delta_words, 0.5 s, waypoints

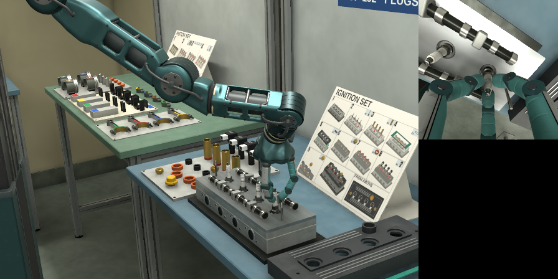R 126 602 1312, 0 100 0, 47 0 -88, 14, tips 0 -15 152, 13 8 152, -13 8 152. Base. Camera 715, -2 33 95, 100 6 0

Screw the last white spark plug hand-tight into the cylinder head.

R up 1 away 1 cw 17 close 14t500508498i492496497m507495497 B500500500
